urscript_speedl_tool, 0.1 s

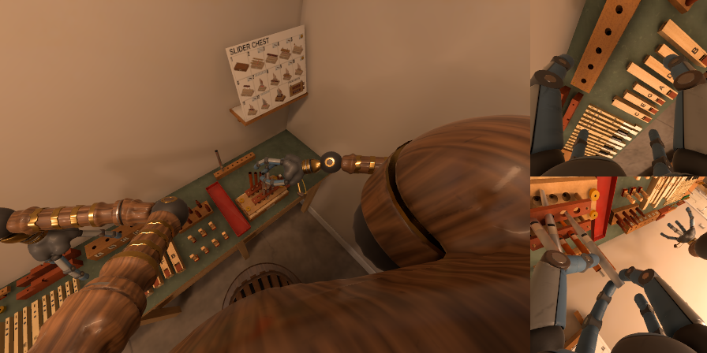R -3 650 442, -88 46 11, -45 -89 5, 100, tips 0 -60 179, 15 -1 180, 0 60 179, -16 -2 180. L -704 735 153, 0 100 0, 91 0 42, 195, tips 0 110 179, 110 0 179, 0 -110 179, -110 0 179. Base. Head -25 56. Camera 1715, 0 83 55, 100 0 0

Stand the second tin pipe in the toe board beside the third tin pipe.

speedl(in_tool([0.014, -0.059, 0.038, -0.10, 0.12, -0.15]), a=5) # right
rq_move(124) # right
set_thumb([0.000, 0.000, 0.000]) # right
set_index([0.000, 0.000, 0.000]) # right
set_middle([0.000, 0.000, 0.000]) # right
set_ring([0.000, 0.000, 0.000]) # right
speedl(in_tool([0.000, 0.000, 0.000, 0.00, 0.00, 0.00]), a=5) # left
rq_move(0) # left
set_thumb([0.000, 0.000, 0.000]) # left
set_index([0.000, 0.000, 0.000]) # left
set_middle([0.000, 0.000, 0.000]) # left
set_ring([0.000, 0.000, 0.000]) # left
set_base([0.000, 0.000, 0.00])
set_head([0.00, 0.00])
